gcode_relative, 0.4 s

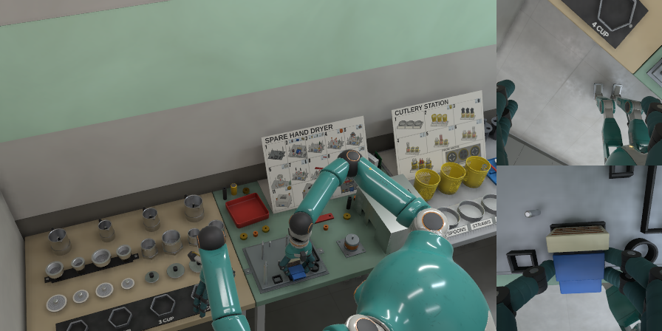R 403 9 903, 0 0 -100, -58 -81 0, 46, tips 0 -32 145, 12 31 147, -12 31 147. L 484 328 1085, 0 0 -100, 0 -100 0, 126, tips 0 75 145, 12 -74 147, -12 -74 147. Base. Camera -95 947 2346, 44 -59 -68, -81 -59 -1

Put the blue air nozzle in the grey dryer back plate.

T1 G91 G1 X0.0 Y0.0 Z0.0 A0.0 B0.0 C0.0 S52.9
T1 M100 (thumb) 0.0 -6.3 0.3
T1 M100 (index) 0.0 5.9 0.3
T1 M100 (middle) 0.0 5.9 0.3
